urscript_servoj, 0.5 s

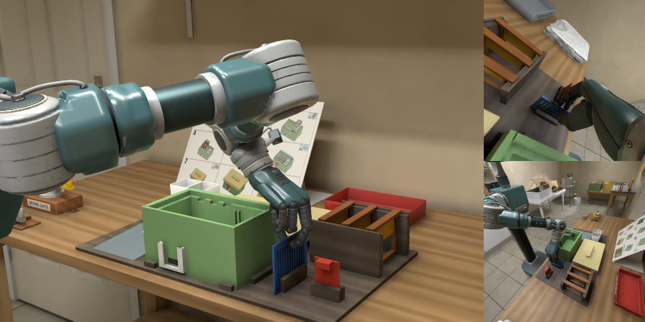R joints 100 29 -120 87 80 -96 147, 571 -199 103, -1 0 -100, -1 -100 0, 12, tips 15 34 124, 24 61 125, 6 61 125, -10 40 66, -21 39 59. Torso joints 688. Base. Camera -386 -819 553, 77 58 -25, 59 -80 -4
servoj([1.7388, 0.5027, -2.0981, 1.5098, 1.3976, -1.6841, 2.5679])
rq_move(223)
set_thumb([0.015, 0.034, 0.124])
set_index([0.024, 0.061, 0.125])
set_middle([0.006, 0.061, 0.125])
set_ring([-0.010, 0.040, 0.066])
set_little([-0.021, 0.039, 0.059])
set_torso([0.688])
set_base([0.000, 0.000, 0.0000])

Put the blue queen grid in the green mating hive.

servoj([1.7389, 0.5026, -2.0979, 1.5086, 1.3973, -1.6839, 2.5667])
rq_move(254)
set_thumb([0.015, 0.040, 0.124])
set_index([0.024, 0.053, 0.126])
set_middle([0.006, 0.054, 0.125])
set_ring([-0.010, 0.040, 0.067])
set_little([-0.021, 0.039, 0.060])
